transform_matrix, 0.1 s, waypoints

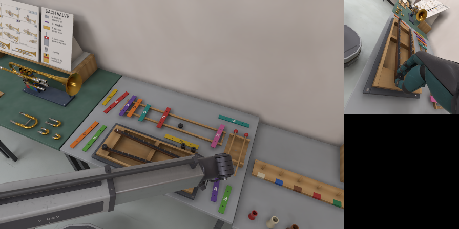R 658 -222 64, 0 0 -100, 0 100 0, 15, tips 15 32 121, 23 61 123, 6 64 122, -8 30 74, -17 31 65. Base. Camera 263 -474 1000, 48 43 -76, 68 -74 1
matrix: -1.000 0.001 -0.003 0.658 0.001 1.000 0.003 -0.222 0.003 0.003 -1.000 0.064; gripper: 0.015; thumb: 0.015 0.032 0.121; index: 0.023 0.061 0.123; middle: 0.006 0.064 0.122; ring: -0.008 0.030 0.074; little: -0.017 0.031 0.065
base: 0.000 0.000 0.000

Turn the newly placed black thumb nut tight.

matrix: -0.986 0.166 0.000 0.658 0.166 0.986 -0.006 -0.222 -0.001 -0.005 -1.000 0.064; gripper: 0.001; thumb: 0.018 0.060 0.108; index: 0.021 0.045 0.118; middle: 0.006 0.050 0.116; ring: -0.008 0.029 0.070; little: -0.016 0.030 0.061
